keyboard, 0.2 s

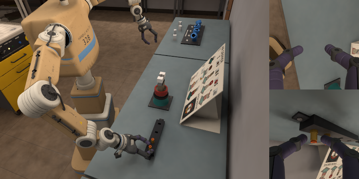R 10 742 481, 72 65 25, -32 -1 95, 24, tips 0 -21 146, 0 20 146. L 76 600 1220, 40 91 -4, 84 -39 -38, 40, tips 0 28 146, 0 -28 147. Base. Camera 780, -5 64 77, 100 7 0

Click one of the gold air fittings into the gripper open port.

R> x8 thumb 0 4 0 index 0 -4 0
